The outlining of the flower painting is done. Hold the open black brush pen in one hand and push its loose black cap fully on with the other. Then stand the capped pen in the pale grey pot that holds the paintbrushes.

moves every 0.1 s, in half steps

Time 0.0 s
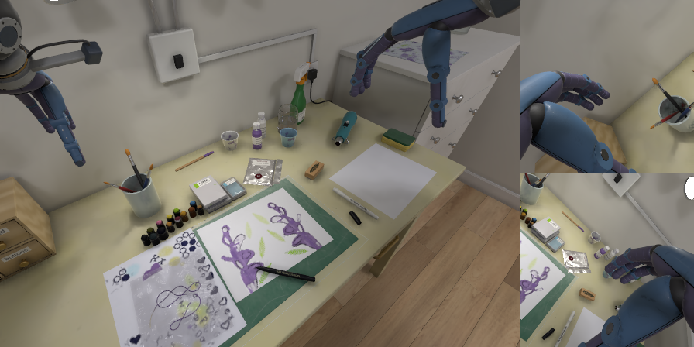C543 R553547341500600500439500579116t515473639i523611642m506611642r489611637e676551341 L415564343500600500561500421116t515527639i523389642m506389642r490388637e396568219

R500496497 L500496497
R495504493500504500500t500503501i500496500m500496500r500496500
R492516488500508500500t500506502i500493500m500493500r500493500
R485536478499516499500t500509502i500490500m500490500r500490500
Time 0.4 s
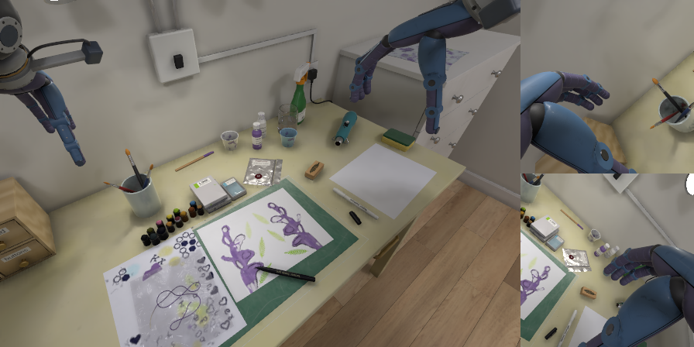C543 R552550340500600499443501582113t515477640i523605642m506606642r489606637e675551341 L415564343500600500561500421116t515527639i523389642m506389642r490388637e396568219

R476556467497526500500t500511501i500490500m500489500r500489500
R469572460497532500500t500509503i500489500m500489500r500489500
R466580458497532497500t500509501i500489500m500489500r500489500
R467582456497534497500t500511501i500489500m500489500r500489500e443512529
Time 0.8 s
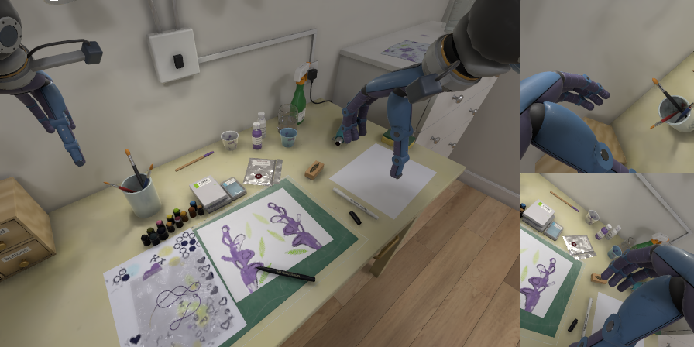C543 R546564333500600497461503592091t515488643i523593642m506594642r490594637e667554346 L415564343500600500561500421116t515527639i523389642m506389642r490388637e396568219

R467582456496536499500t500513500i500489500m500489500r500489500e439508528
R467580456497534500500t500505499i500489500m500489500r500489500e443490524
R467580456497534500500t500504500i500489500m500489500r500489500e441470519
R467578456496536499500t500503498i500489500m500489500r500489500e436456520
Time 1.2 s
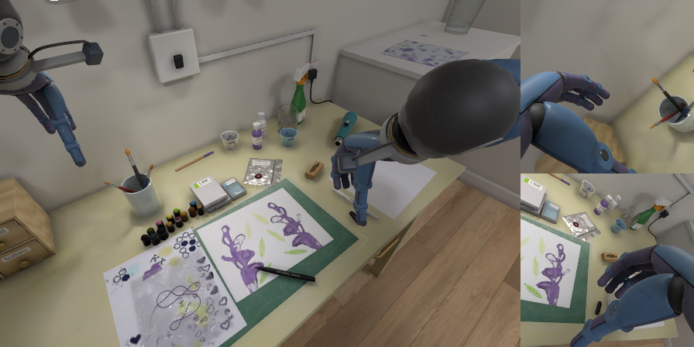C543 R539583324500600494486506599070t515495644i523579642m506580642r490580637e655551351 L415565343500600499561500421116t515527639i523389642m506389642r490388637e396568219

R467580456496536499500t500507499i500489500m500489500r500489500e427452520
R469584457496534499500t500505500i500489500m500489500r500489500e423454516
R469580460497532500500t500507501i500489500m500489500r500489500e420446513
R475580466497526500500t500509501i500495500m500495500r500495500e424454509
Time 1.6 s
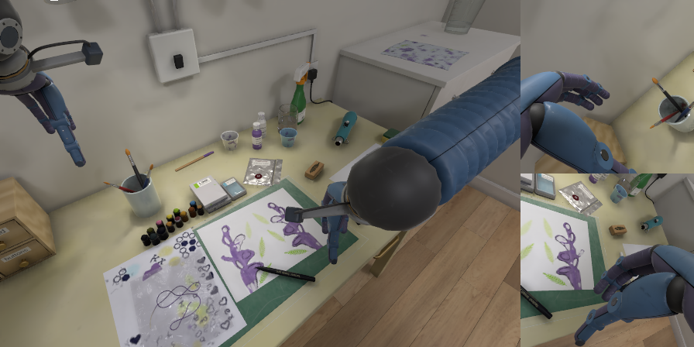C543 R532602315499600491512509599047t515503643i523565642m506566642r490566638e638540354 L415565343500600500561500421116t515527639i523389642m506389642r490388637e396568219

R482578475499520499500t500511501i500496500m500495500r500496500e434462507
R491564486499512499500t500512501i500498500m500498500r500498500e455478505
R497544492t500512501
R500524497t500506501i500496499m500498499
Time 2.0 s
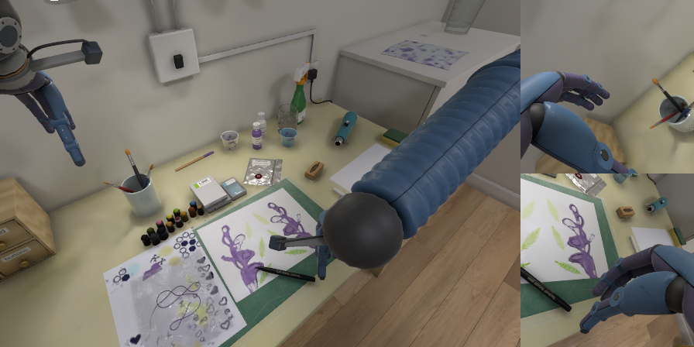C543 R530617312499600490522510597028t515519645i523561642m506561642r490562637e628535355 L415564343500600500561500421116t515527639i523389642m506389642r490388637e396568219

Rt500519501i499489496m500494498
Rt500501499i500501500m501500500 L500496497
Rt500502499i500501500m500500501
R498496496t500493499i501507502m500503501
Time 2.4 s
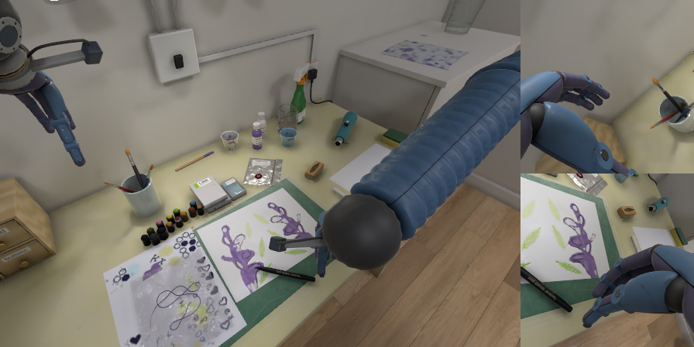C543 R530617312498600490521510597020t515524645i523558641m506559642r490562637e628535355 L415564343500600500561500421116t515527639i523389642m506389642r490388637e396568219

hold
Ri500502501m500501500
R500494494
hold
hold
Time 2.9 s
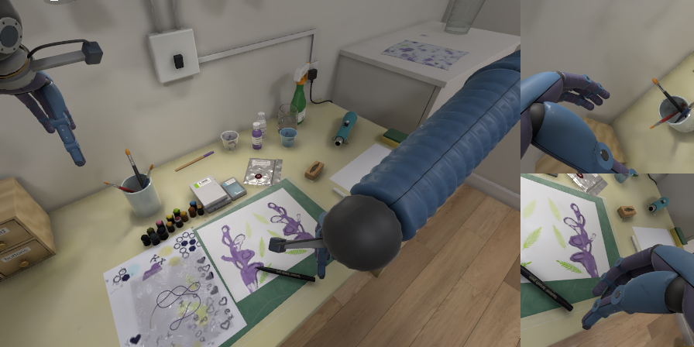C543 R530617312498600490521510597024t515522645i523561642m506561642r490562637e628535356 L415564343500600500561500421116t515527639i523389642m506389642r490388637e396568219

hold
R494508500
R489524500
R482540502
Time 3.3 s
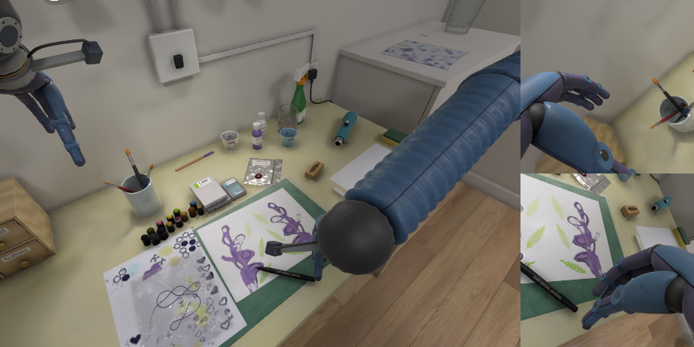C543 R529620312498600490521510597024t515522645i523561642m506561642r490562637e626537356 L415564343500600500561500421116t515527639i523389642m506389642r490388637e396568219

R480550504501502501500e471530511
R485552502e472526510
R489548500
R494536500
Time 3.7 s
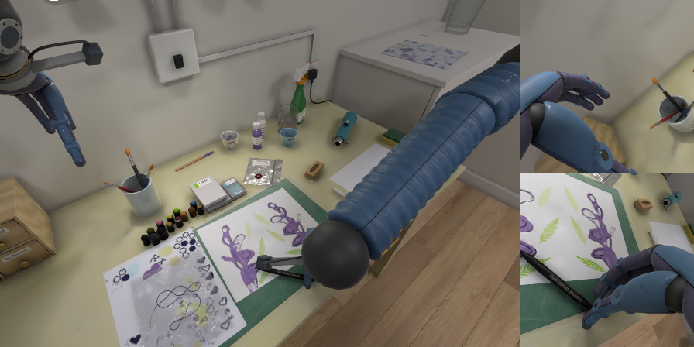C543 R525631313498600491522509597024t515522645i523561642m506561642r490562637e620543358 L415565343500600500561500421116t515527639i523389642m506389642r490388637e396568219

R499522499
R500514497
R500508497
hold
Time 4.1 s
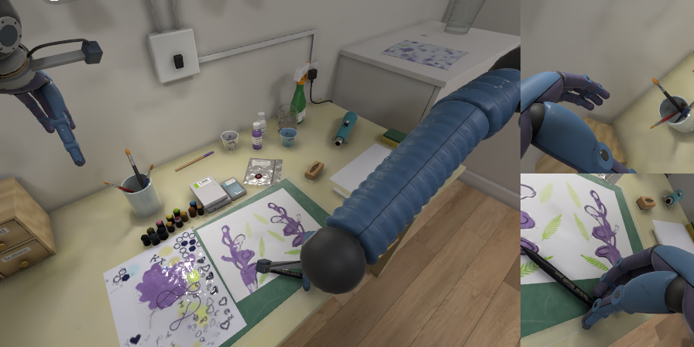C543 R525635313498600491522509597023t515522645i523560641m506560642r490562637e619545358 L415564343500600500561500421116t515527639i523389642m506389642r490388637e396568219

hold
hold
R501502496t500503500i500499501m500497501r500496500
R501498496t500505500i500497501m500496501r500495500
Rm500495500r500495500
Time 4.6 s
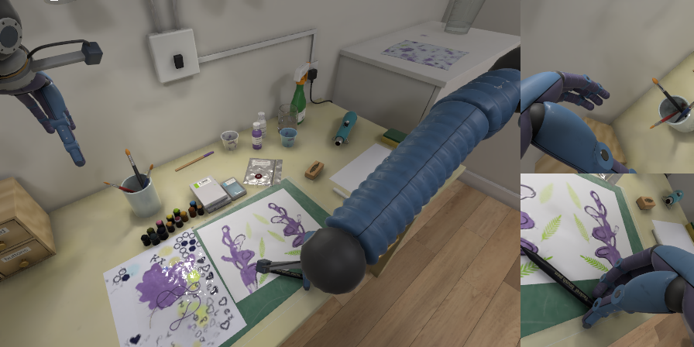C543 R525635313498600491522509597019t515524645i523558642m506558642r490559637e619545358 L415564343500600500561500421116t515527639i523389642m506389642r490388637e396568219

Rt500504500i500496501m500495500r500495500
Rt500504500i500496501m500495500r500495500
Ri500496500m500495500r500495500
Rt500504499i501495500m500495500r500495500
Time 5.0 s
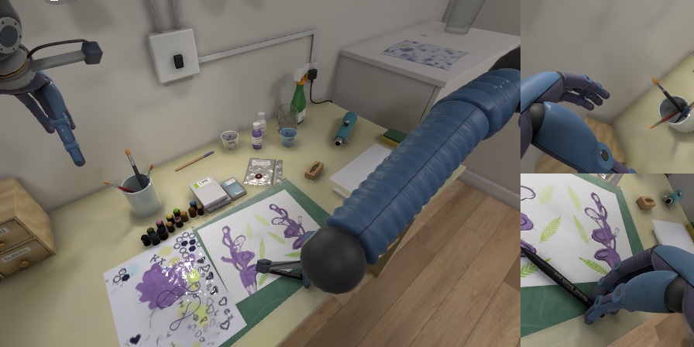C543 R525635313498600491522509597010t515528645i523553642m506552643r490552638e619545358 L415564343500600500561500421116t515527639i523389642m506389642r490388637e396568219

Rt500499500i501495500m500499500r500495500
Ri500498500r500495500
Rt500506500i499498499m500497499r500495500
Rt500513500i498496498m500495498
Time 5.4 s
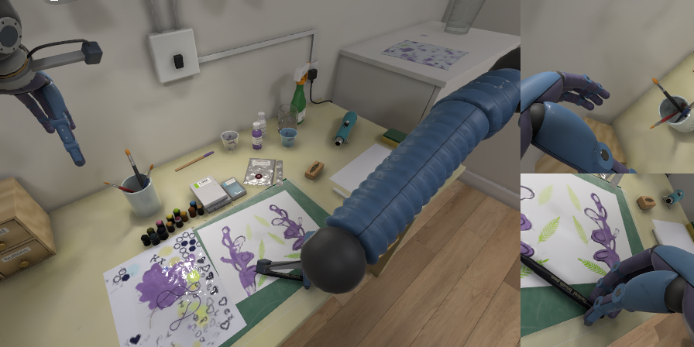C543 R525635313498600491522509597009t515526644i523550642m506551643r490547638e619545358 L415564343500600500561500421116t515527639i523389642m506389642r490388637e396568219

R500496497t501517499i499494497m500494498 Lt500498501i500503500m500503500r500503500
R500492497i499494497 Lt500495502i500506500m500506500r500506500
R501480499 Lt500491502i500509500m500509500r500509500
R501462499e504478496 Lt500489502i500510500m500511500r500510500
